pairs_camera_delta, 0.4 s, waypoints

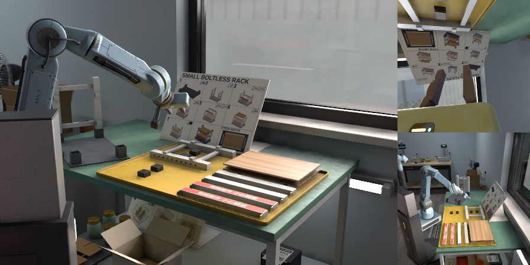R -94 -75 1485, 22 40 89, -97 3 22, 36. Base. Camera 492, 0 -97 -26

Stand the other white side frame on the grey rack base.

position x=+46 y=+9 z=+68 rotation rx=-19.3 ry=-2.2 rz=-15.1 grip=-4 | base forward=+0 left=+0 turn_left=+0.0
